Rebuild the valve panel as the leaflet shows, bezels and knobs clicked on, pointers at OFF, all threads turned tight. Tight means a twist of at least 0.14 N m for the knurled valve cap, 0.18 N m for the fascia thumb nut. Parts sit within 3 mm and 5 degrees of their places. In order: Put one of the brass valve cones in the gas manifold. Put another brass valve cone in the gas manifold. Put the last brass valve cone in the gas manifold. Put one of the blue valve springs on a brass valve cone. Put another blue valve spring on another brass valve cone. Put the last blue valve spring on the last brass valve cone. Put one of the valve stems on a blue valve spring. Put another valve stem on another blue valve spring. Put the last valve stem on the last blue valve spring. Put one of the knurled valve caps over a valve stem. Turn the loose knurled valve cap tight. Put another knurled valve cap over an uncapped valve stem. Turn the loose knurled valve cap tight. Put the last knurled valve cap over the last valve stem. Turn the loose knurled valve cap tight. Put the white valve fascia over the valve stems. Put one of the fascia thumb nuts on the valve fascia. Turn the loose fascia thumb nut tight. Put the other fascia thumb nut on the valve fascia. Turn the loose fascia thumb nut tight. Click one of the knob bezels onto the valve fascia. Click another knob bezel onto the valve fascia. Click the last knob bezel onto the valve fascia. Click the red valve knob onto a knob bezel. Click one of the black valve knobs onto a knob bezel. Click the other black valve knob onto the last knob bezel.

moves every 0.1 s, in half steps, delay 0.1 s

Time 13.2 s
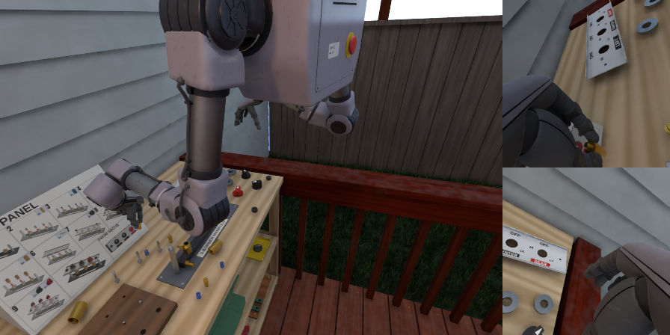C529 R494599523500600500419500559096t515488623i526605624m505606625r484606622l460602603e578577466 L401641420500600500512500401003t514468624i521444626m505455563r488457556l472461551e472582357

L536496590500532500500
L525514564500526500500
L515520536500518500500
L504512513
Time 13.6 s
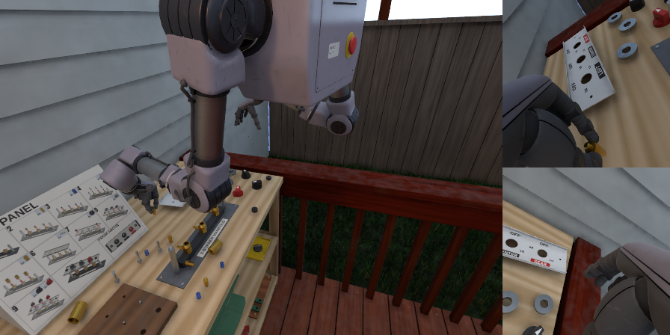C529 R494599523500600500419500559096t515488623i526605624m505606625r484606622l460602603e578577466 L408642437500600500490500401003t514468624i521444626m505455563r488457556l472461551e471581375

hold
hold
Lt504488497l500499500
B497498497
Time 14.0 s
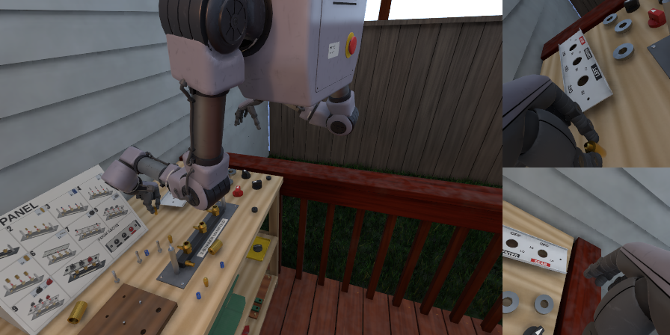C529 R494599523500600500419500559096t515488623i526605624m505606625r484606622l460602603e578577467 L408642438500600500489500401003t515468624i521444626m505455563r488457556l472460551e471581376

B487495487
B472490472
B457486459
B447482449
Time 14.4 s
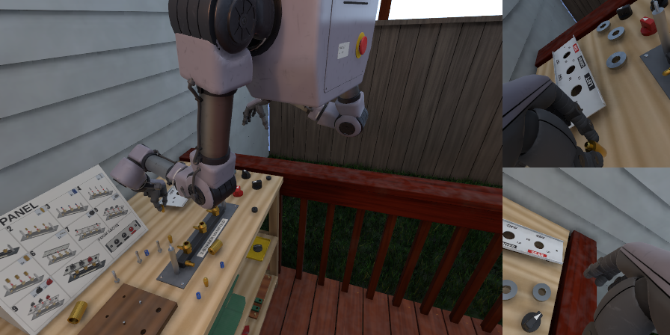C529 R512599522500600500424500564096t515488623i526605624m505606625r484606622l460602603e592577460 L420642443500600500482500402003t516467624i521444626m505455563r488457556l472460551e479581376

B442481445
B444482447
B450484452
B462487463
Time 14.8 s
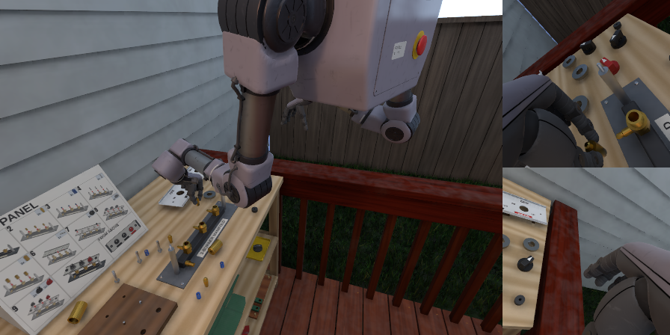C529 R554599514500600500434500575096t515488623i526605624m505606625r484606622l460602603e623577441 L452643449500600500468499405003t516467624i521444626m505455563r488457556l472460551e499581375

B477491476
hold
hold
hold
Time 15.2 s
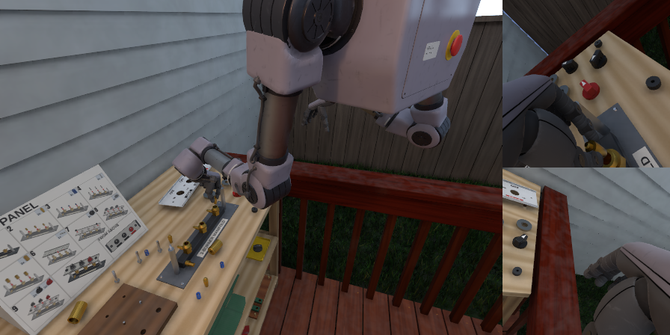C529 R565599512500600500437500578096t515488623i526605624m505606625r484606622l460602603e631577435 L459642451499600500464500407003t516467624i521444626m505455563r488457556l472460551e505581375

hold
hold
Lt502489496
hold
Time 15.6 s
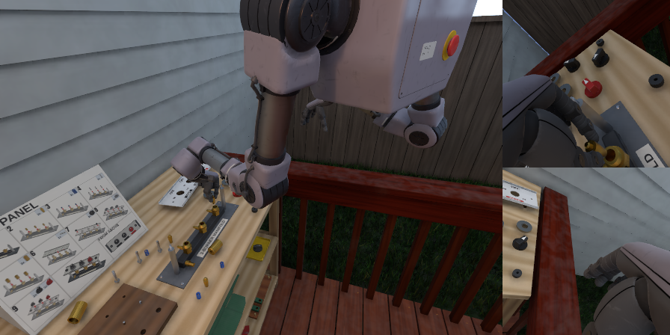C529 R564599512500600500437500578096t515488623i526605624m505606625r484606622l460602603e631577436 L459642451500600500464500407003t516467624i521444626m505455563r488457556l472460551e504581375

hold
hold
L502510502
L502520504
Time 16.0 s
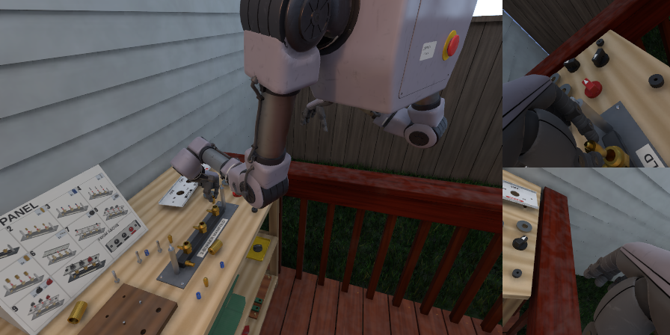C529 R564599512500600500437500578096t515488623i526605624m505606625r484606622l460602603e631577435 L459642451500600500464500407003t515467624i521444626m505455563r488457556l472460551e504581375

L504526504
L502526502
L502528500
L500526500
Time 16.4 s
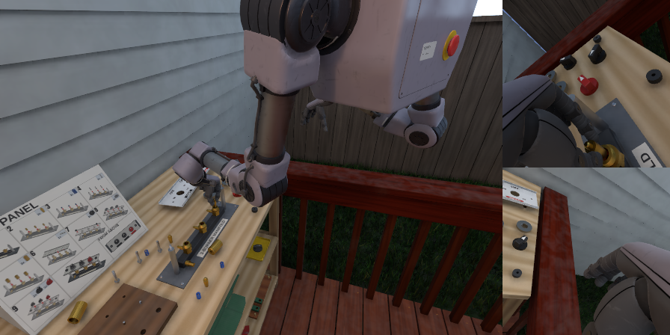C529 R565599512500600500437500578096t515488623i526605624m505606625r484606622l460602603e631577435 L460649452500600500464500407003t515467624i521444626m505455563r488457556l472460551e504580376

L500516500
hold
hold
Lt501492498i499508497
L500498502t501497499i500503499
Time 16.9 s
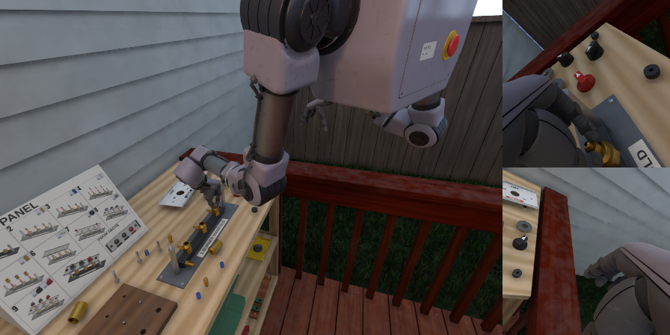C529 R565599512500600500437500578096t515488623i526605624m505606625r484606622l460602603e631577435 L460651452500600500464500407003t515467624i521444626m505455563r488457556l472460551e503580376

Lt500501500i500499500
hold
Lt500501500i500499500
hold
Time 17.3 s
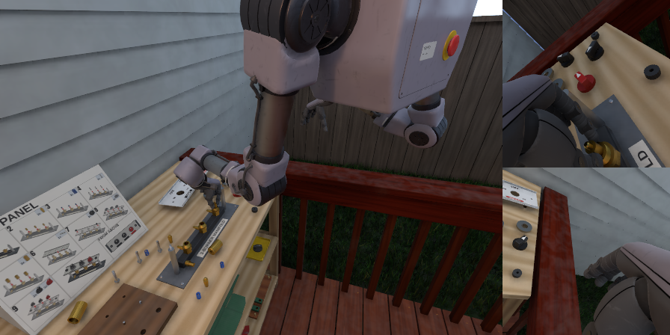C529 R564599512500600500437500578096t515488623i526605624m505606625r484606622l460602603e631577435 L460650452500600500464500407005t515469624i521442626m505455563r488457556l472460551e503580376

L500496500t500503500i500497500
L500490500t500506500i501492500m500501503r500501503l500501502
L500470498500498500500t500510500i501489500m500501506r500503506l500501504
L493454495500494500500i501490500m500500506r500503507l500501504
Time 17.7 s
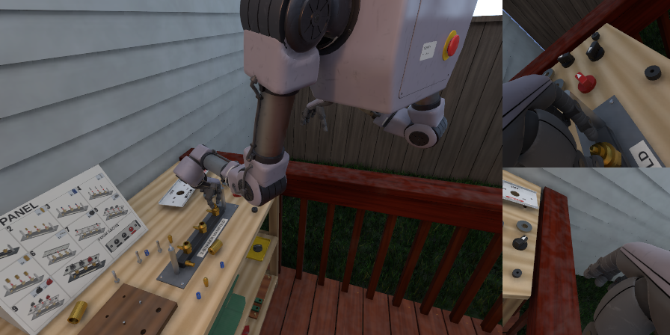C529 R565599512500600500437500578096t515488623i526605624m505606625r484606622l460602603e631577435 L460649452500600500464500407012t515474624i522437626m505456565r488458557l472460552e504580376

L465466474500488500500m500500506r500501506l500501505
L432490450500484500500t500500501m500500505r500500504l500501504
L412508434500482500500m500501504l500501504
L409512432500480498500t500499500r500500502
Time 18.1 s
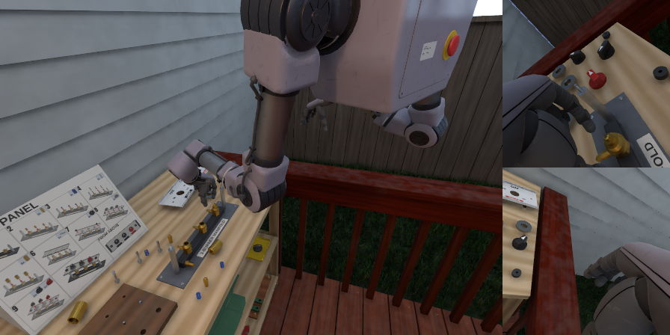C529 R564599512500600500437500578096t515488623i526605624m505606625r484606622l460602603e631577436 L451644445499600500472500404022t515479625i523429626m505456572r489460565l473462558e498581368

L412514434500480498500
L414514434500480500500m500500501
L412514434500480502500
L416516435500480500500
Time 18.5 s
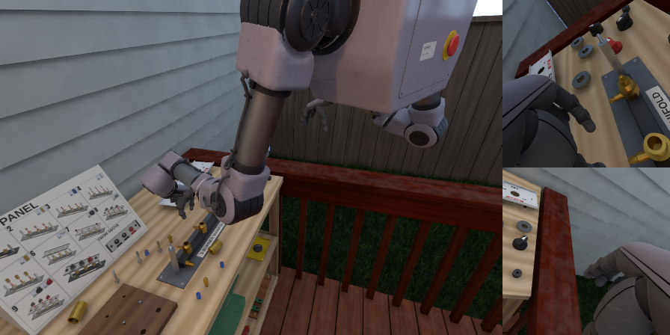C529 R565599512500600500437500578096t515488623i526605624m505606625r484606622l460602603e631577436 L433646431500600500486500401021t515479624i523429626m505457574r489460566l473462560e485579357

L436524453500484500500
L460532470500486500500
L482526488
hold
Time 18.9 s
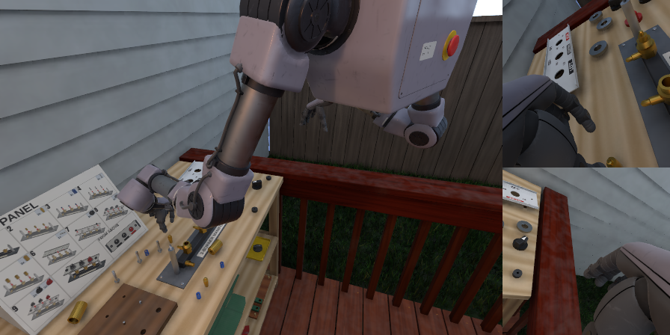C529 R564599512500600500437500578096t515488623i526605624m505606625r484606622l460602603e631577435 L421652423501600500498500400021t515479624i523429626m505457574r489460566l473462560e479577355

hold
hold
L502516500t500498500i500503500
L502532500t500495500i499506500
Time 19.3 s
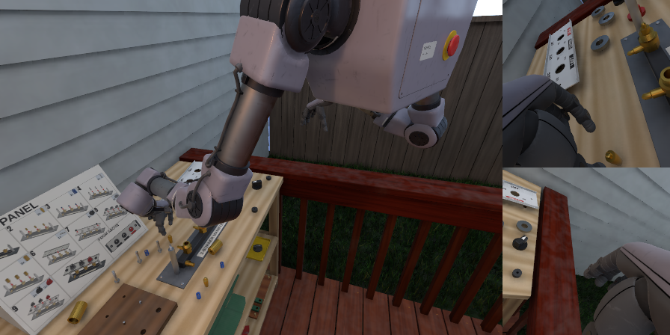C529 R565599512500600500437500578096t515488623i526605624m505606625r484606622l460602603e631577435 L421652423500600500498500400021t515479624i523429626m505457574r489460566l473462560e479577355

L500538502i499506500
L500534502t500496500i499506500
L500530500t500496500i499506500
L500526500t500496500i499507499
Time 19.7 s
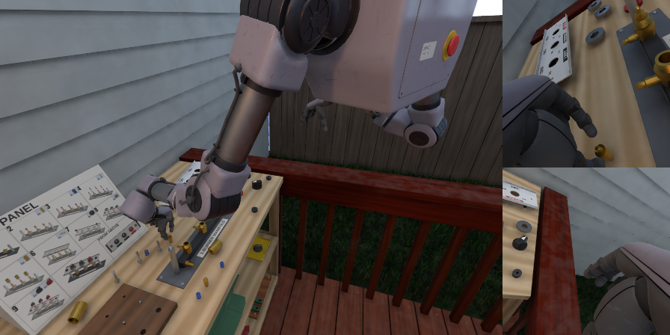C529 R564599512500600500437500578096t515488623i526605624m505606625r484606622l460602603e631577435 L421660423500600500498500400011t515473624i522437626m505457574r489460566l473462560e478576360

L500516500t500496500i499507499
Lt500496500i500506500
Lt500496500
Lt500498499i500502499
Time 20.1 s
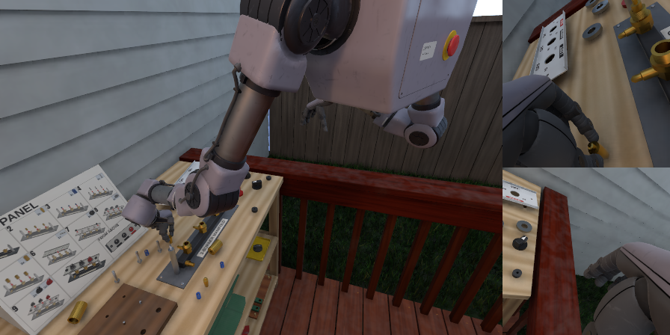C529 R564599512500600500437500578096t515488623i526605624m505606625r484606622l460602603e631577435 L421662423500600500498500400004t515469625i521443626m505457574r489460566l473462560e477575361

Lt501494498i500506497m500500498r500500498l500500499
Lt501490497i499510495m500500497r500500497l500500497
Lt501489497m500500497r500500497
L500498500t502489497i499510496m500500497r500500497l500500498
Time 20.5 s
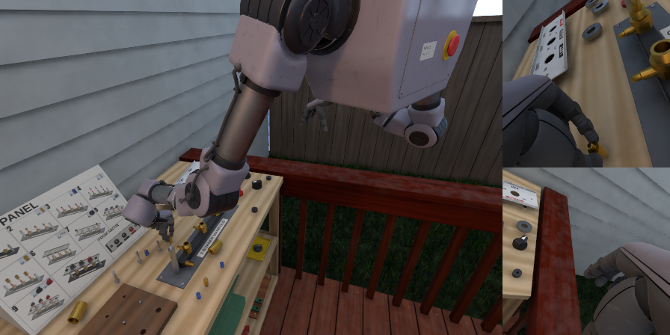C529 R565599512500600500437500578096t515488623i526605624m505606625r484606622l460602603e631577435 L421663423500600500498500400003t514468624i521445625m505457572r489460563l473462557e477575361

L508482501m500500497r500500497l500500498
L521466504m500500497r500500497l500500498
L543456507m500500497r500500497l500500498
L566452512
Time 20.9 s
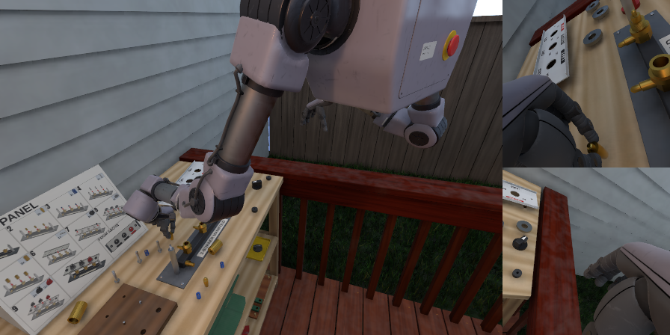C529 R564599512500600500437500578096t515488623i526605624m505606625r484606622l460602603e631577435 L423658423500600500498500400002t514468624i521445625m505457568r489459560l473462555e480577358

L578448513m500500497r500499497l500499498
L580448513
L578448513t503489497m500500497l500499498
L576454515m500499498r500499499l500499498
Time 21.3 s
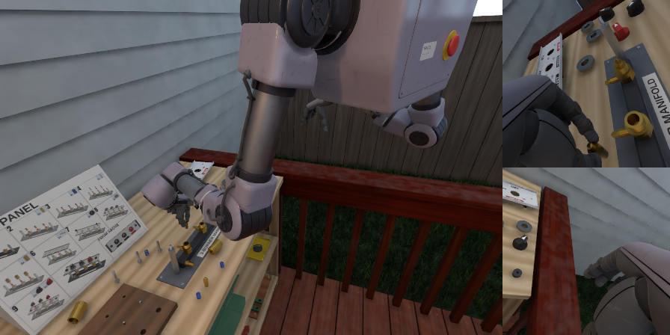C529 R564599512500600500437500578096t515488623i526605624m505606625r484606622l460602603e631577436 L441646426500600500498500400002t514468624i521445625m505457565r488459557l473461553e497582350

L560478511
L537502508
L516510502
L504504502
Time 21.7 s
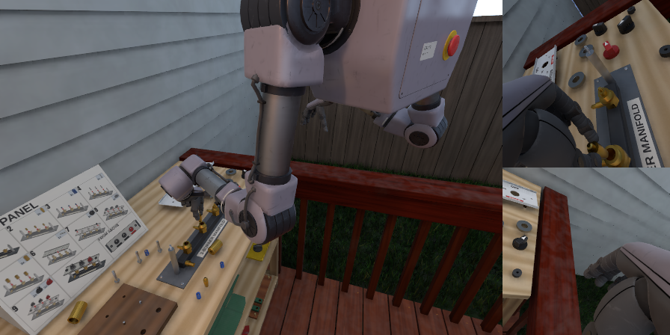C529 R565599512500600500437500578096t515488623i526605624m505606625r484606622l460602603e631577436 L450644428500600500498500400003t514468624i521445625m505456563r488458556l472460551e505583350

hold
hold
L500506502
L500514504
L500522504
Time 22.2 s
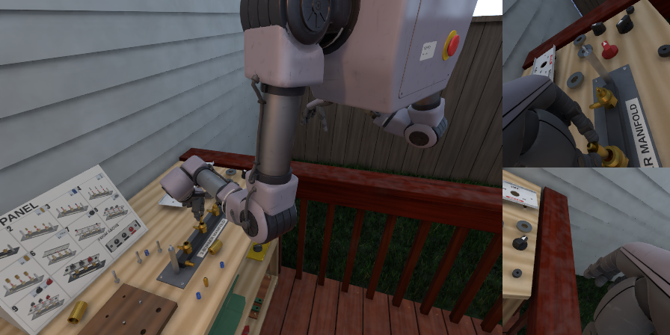C529 R564599512500600500437500578096t515488623i526605624m505606625r484606622l460602603e631577435 L450645428500600500498500400003t514468624i521445625m505456563r488458556l472460551e505583351

L500522502t504489497m500499499r500499499
L500522500
L502522500
L500514500
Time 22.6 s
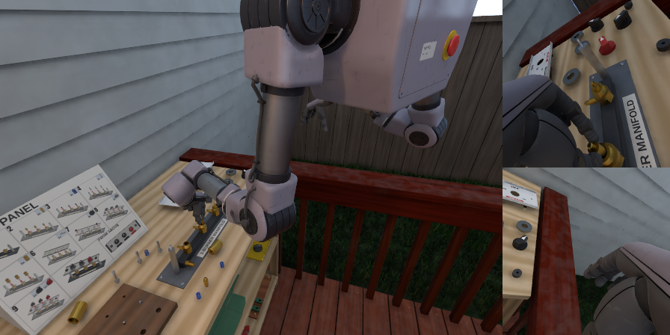C529 R565599512500600500437500578096t515488623i526605624m505606625r484606622l460602603e631577435 L450650428500600500498500400003t515468624i521444625m505455562r488457555l472460551e505583352

hold
L500500500
hold
Lt502492498i499508497
Lt501497499i500503499
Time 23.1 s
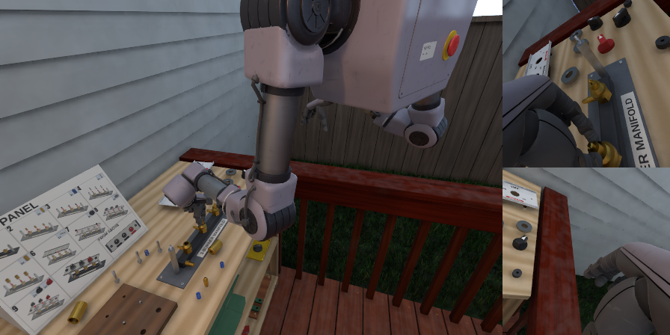C529 R565599512500600500437500578096t515488623i526605624m505606625r484606622l460602603e631577435 L450651428500600500498500400003t515468624i521444625m505455562r488457555l472460551e505583352

L500498500t500501500i500499500
hold
Lt500501500i500499500
hold
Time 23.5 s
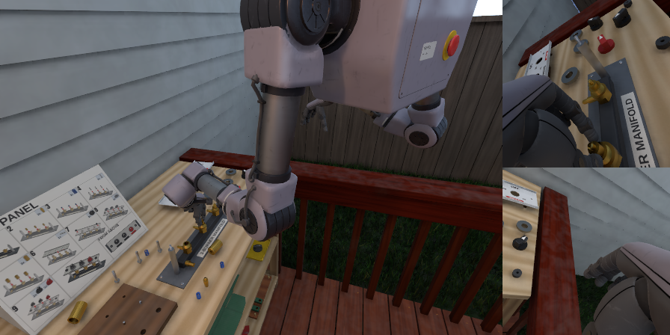C529 R565599512500600500437500578096t515488623i526605624m505606625r484606622l460602603e631577435 L450650428500600500498500400006t515470624i521443625m505455562r488457555l472460551e505583352

Lt500503500i500497500
L500496500t501506500i501491500m500501503r500501503l500501502
L500490500t500509500i501488500m500501506r500501505l500501504
L500474500r500501505l501502505
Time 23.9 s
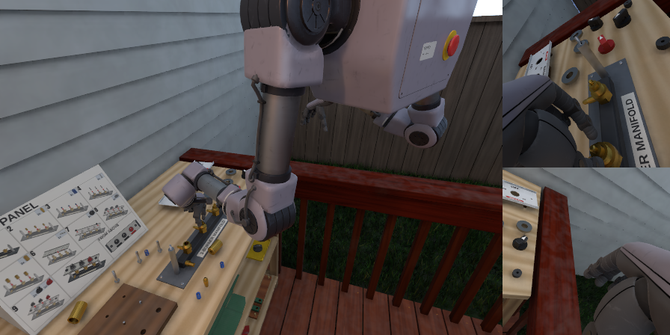C529 R565599512500600500437500578096t515488623i526605624m505606625r484606622l460602603e631577435 L450649428500600500498500400016t515476624i522434625m505456565r488458558l473461553e505583352

L501460494t500503500i500495500m500500506r500501505l500501505
L506464465m500500505r500501505l500501504
L512482432m500501505r500501504
L515502406r500501503
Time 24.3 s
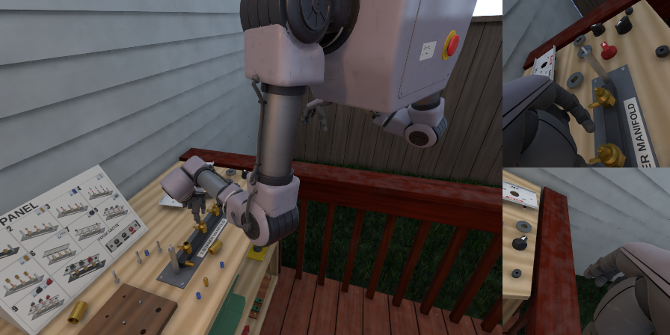C529 R564599512500600500437500578096t515488623i526605624m505606625r484606622l460602603e631577436 L451643424500600500498500400021t515479624i523429625m505456572r489459564l473463558e506583348

L517510403
L519512401
L519512403
L517512401
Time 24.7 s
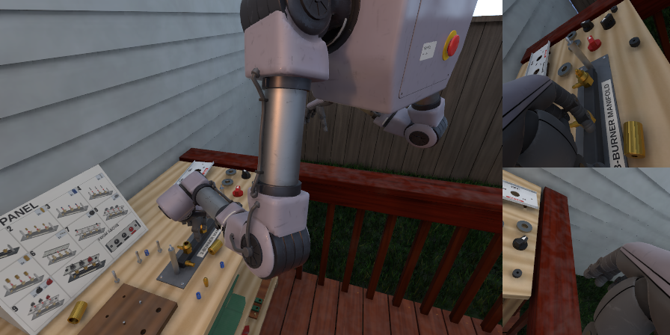C529 R565599512500600500437500578096t515488623i526605624m505606625r484606622l460602603e631577436 L455645402500600500498500400021t515479624i523429625m505457574r489460566l473463559e506577322

L516512399
L517512403
L518514411
L512522432
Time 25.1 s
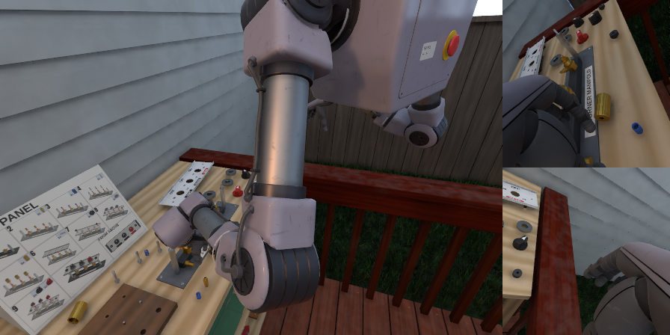C529 R564599512500600500437500578096t515488623i526605624m505606625r484606622l460602603e631577436 L458647384500600500498500400021t515479624i523429625m505457574r489460566l473463559e505568307

L507530457
L502522486
L502510496
hold
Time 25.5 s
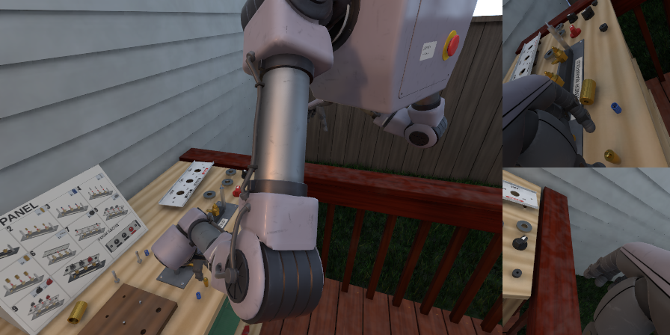C529 R565599512500600500437500578096t515488623i526605624m505606625r484606622l460602603e631577435 L460652376500600500498500400021t515479624i523429625m505457574r489460566l473463559e504563300

hold
L500516502t500499500i500501500
L500532504t500496500i500504500
L500538504t500496500
L500534500t500496500i500504500
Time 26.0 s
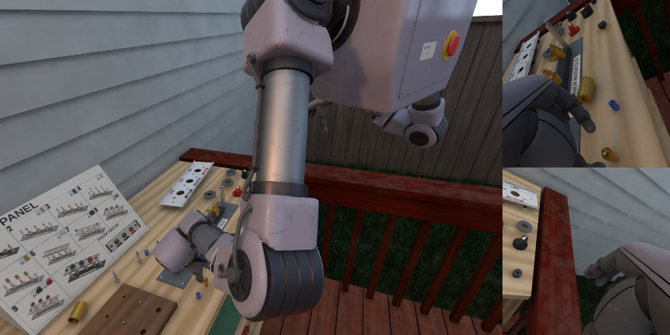C529 R565599512500600500437500578096t515488623i526605624m505606625r484606622l460602603e631577435 L460656377500600500498500400017t515476624i522432625m505457574r489460566l473463559e505566304

L498530498t500496500i500504500
L500528500i500504500
L500518502t500497500i500504500
Lt500497500i500504500
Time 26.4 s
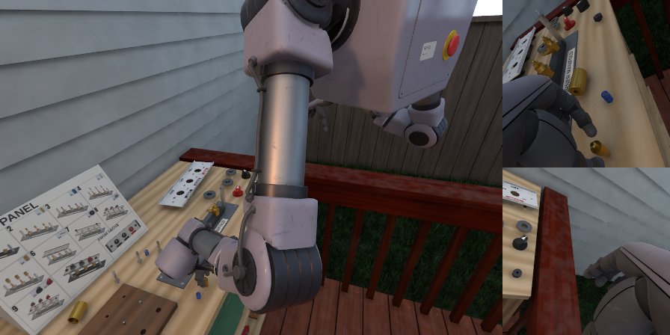C529 R564599512500600500437500578096t515488623i526605624m505606625r484606622l460602603e631577435 L459662377500600500498500400010t515472624i522437625m505457574r489460566l473463559e506569307

Lt500496500i500504500
Lt500496500i500504500
Lt500496500i500504500
Lt500496500i500505500
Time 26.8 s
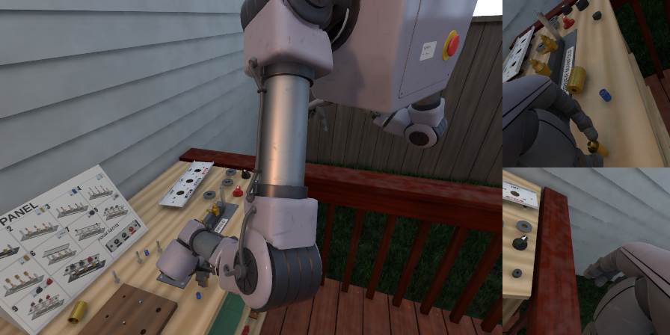C529 R565599512500600500437500578096t515488623i526605624m505606625r484606622l460602603e631577435 L459662377500600500498500400004t515468624i521441626m505457574r489460566l473463559e506569307

Lt500498499i500502499
L500496500t501494498i500506497m500500498r500500498l500499499
L500474500t501490497i499510496m500500497r500500497l500500497
L498448502t501490497i499510496m500500497r500500497
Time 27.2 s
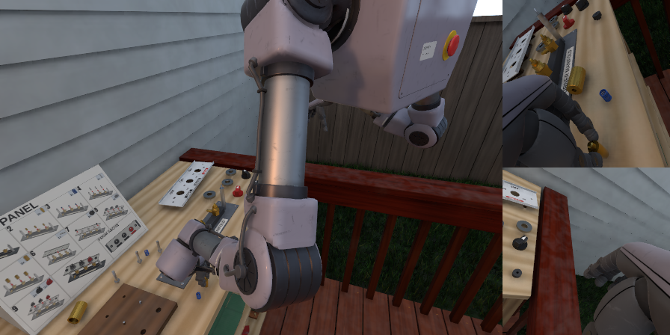C529 R565599512500600500437500578096t515488623i526605624m505606625r484606622l460602603e631577435 L459662377500600500498500400003t515467624i521442625m505457573r489460565l473462559e506569307

L486432520t502490497m500500497r500500497l500500498
L469430544t502489497i499510496m500500497r500500497l500500498
L452442572t503490497m500500497r500500497l500500498
L443458583m500500497r500500497l500500498
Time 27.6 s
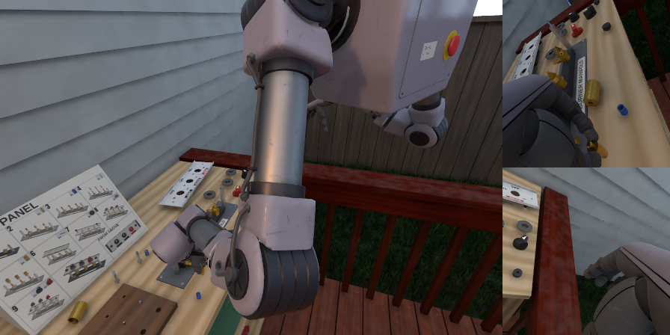C529 R565599511500600500437500578096t515488623i526605624m505606625r484606622l460602603e631577435 L457650381500600500498500400001t514466624i521443625m505457569r489460561l473462555e502566303

L440466592
L444472587m500500497r500499497l500499498
L456490570
L471508546
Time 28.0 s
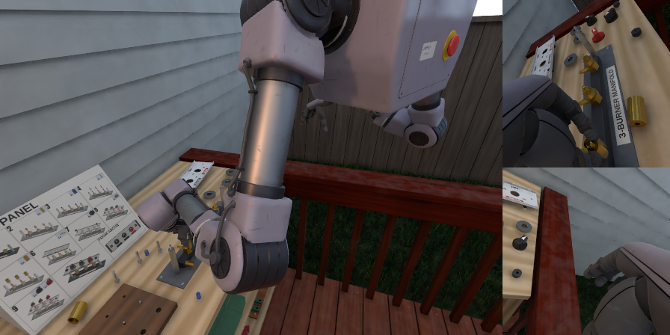C529 R564599512500600500437500578096t515488623i526605624m505606625r484606622l460602603e631577435 L444642400501600500498500400001t514466624i521443625m505457565r488459557l473462553e495575322

L486514520m500499498r500499499l500499499
hold
hold
hold
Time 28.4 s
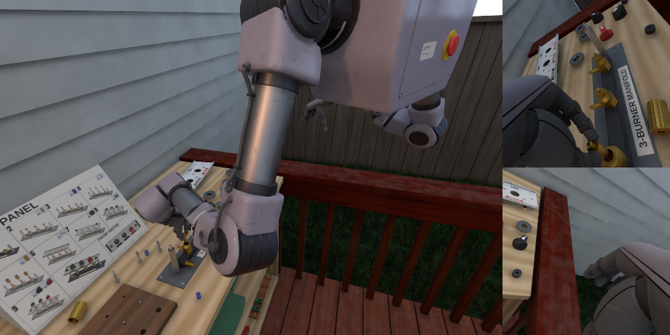C529 R564599512500600500437500578096t515488623i526605624m505606625r484606622l460602603e631577435 L441644404501600500498500400002t514466624i521443625m505456563r488458556l472461552e494576326

L500508502m500499500r500499500l500499499
L500516502
L500522502
L500522500
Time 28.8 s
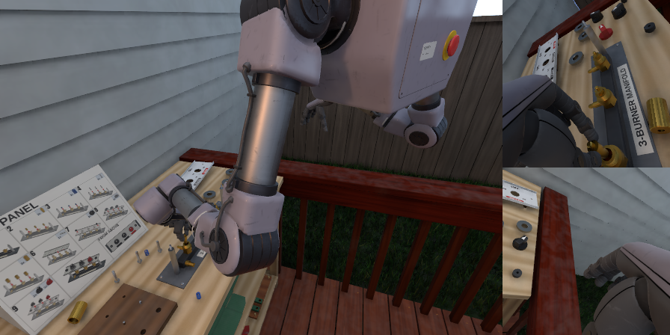C529 R565599512500600500437500578096t515488623i526605624m505606625r484606622l460602603e631577435 L441646405500600500498500400002t514466624i521443625m505455563r488457556l472460551e494577327

L500522500
L500520500
L500512500
L500506500
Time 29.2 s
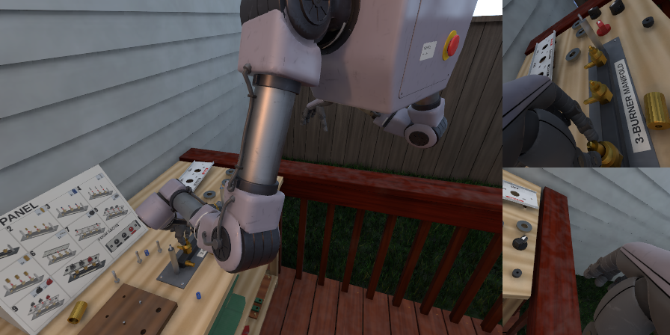C529 R565599512500600500437500578096t515488623i526605624m505606625r484606622l460602603e631577435 L441650405500600500498500400002t514466624i521443625m505455563r488457556l472460551e495577329

hold
hold
L500498500t502492498i499508498
L500496500t501497499i500503499
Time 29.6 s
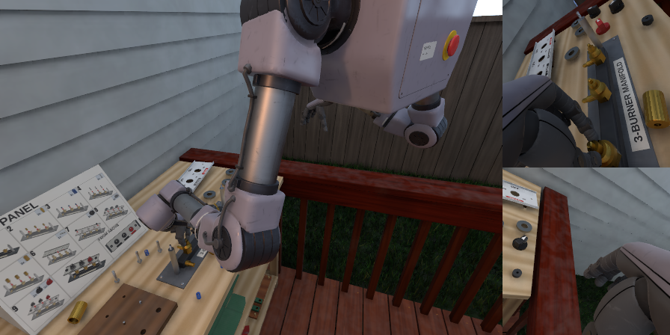C529 R564599512500600500437500578096t515488623i526605624m505606625r484606622l460602603e631577435 L441651405500600500498500400002t514466624i521443625m505455563r488457556l472460551e495578329

Lt500501500i500500499
Li500500499
Lt500501500i500499500
Li500499500
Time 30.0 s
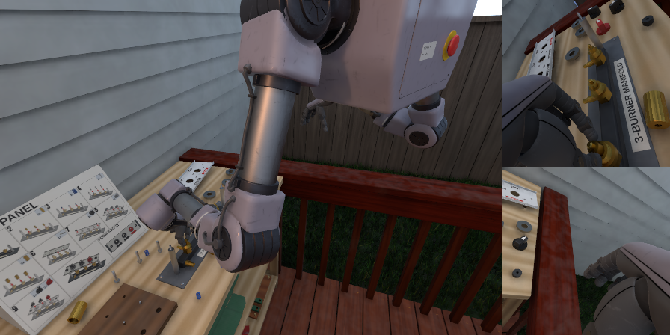C529 R565599512500600500437500578096t515488623i526605624m505606625r484606622l460602603e631577435 L441650405500600500498500400005t514468624i521442625m505455563r488457556l472460551e495577329

L500498500t500503500i500497500
L500492500t501507500i501492500m500501503r500501503l500501502
L500476500i501492500m500502507r500501505l500501504
L500456500m500502508r500501505l500501504
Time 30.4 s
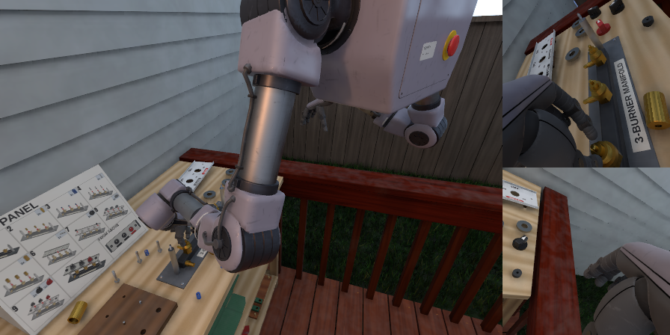C529 R565599512500600500437500578096t515488623i526605624m505606625r484606622l460602603e631577435 L441649405500600500498500400012t515473624i522436625m505456565r488458558l472461552e495577328

L500434500i500497500m500500506r500501505l500501505
L500424500i500498501m500500504r500501504l500501504
L498428500r500501504l500501504
L500446500m500500502
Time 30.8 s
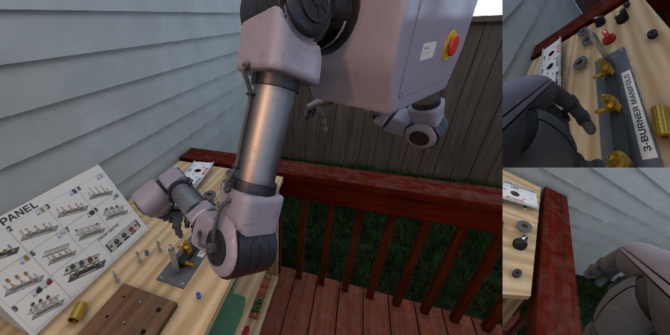C529 R564599512500600500437500578096t515488623i526605624m505606625r484606622l460602603e631577436 L441636405500600500498500400016t515475624i522431626m505457573r489459564l473462558e492574322

L502472500
L500490500
hold
hold
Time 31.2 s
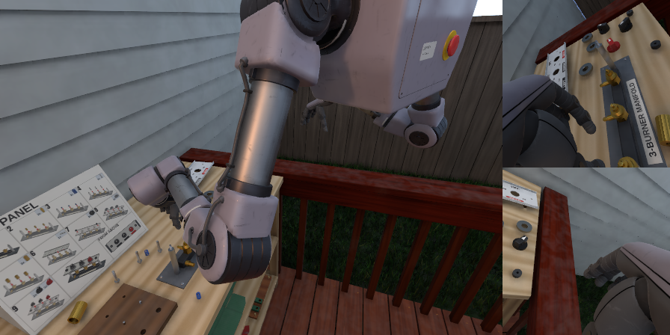C529 R565599512500600500437500578096t515488623i526605624m505606625r484606622l460602603e631577435 L441630405500600500498500400017t515475624i522431626m505457574r489459566l473462559e491573320

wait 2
Lt500504501i500495501m500500504
Lt500515502i502483502m500496522
Lt500527501i502475501m500473543
Lt500530498i503471497m500448543
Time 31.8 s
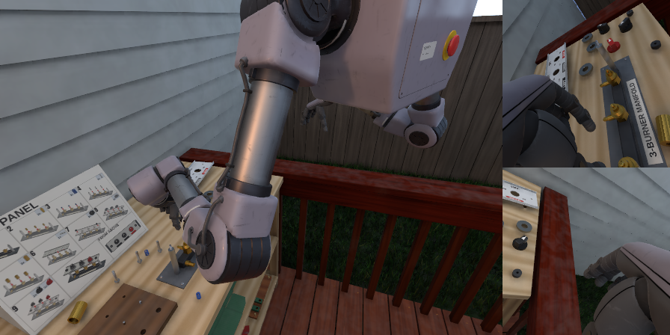C529 R564599512500600500437500578096t515488623i526605624m505606625r484606622l460602603e631577435 L441630405500600500498500400033t515485626i524419628m505456590r489459566l473462559e490573320

Lt500522497m500445525
Lm500464506
Lm500484500
hold
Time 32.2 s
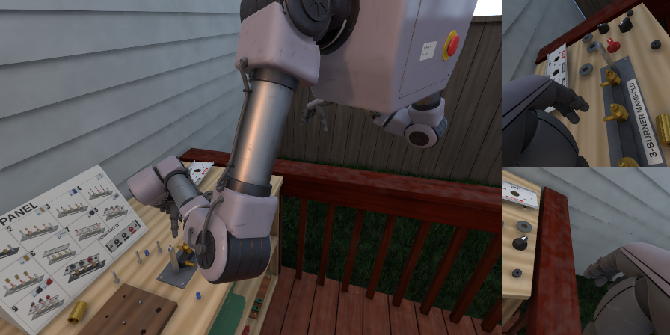C529 R564599512500600500437500578096t515488623i526605624m505606625r484606622l460602603e631577435 L441630405500600500498500400096t515512623i526395625m505397626r489459566l473462559e490573320

L502500500t500498501i500505501m500502500
L511498495t500495502i499508501m500507500
L527500489t500492502i499510501m500510500
L550522478t500490501i499510500m500511500
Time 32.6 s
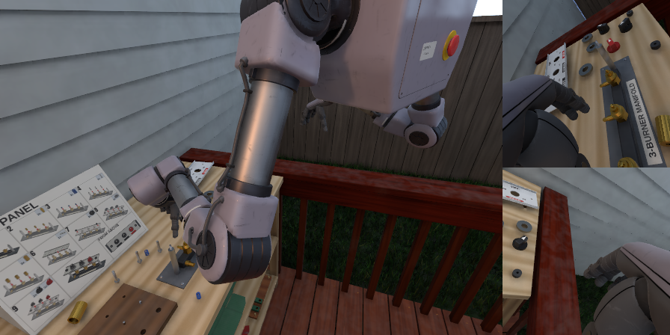C529 R564599512500600500437500578096t515488623i526605624m505606625r484606622l460602603e631577435 L442630405500600500498500400096t515510624i525400625m505397625r489459566l473462559e491573320

L569550472t500490500i499510500m500511500
L581564466t500491500i499510500m500511500
L582568464t500491500i499510500m500510500
L580568464t500490500i499510500m500510500
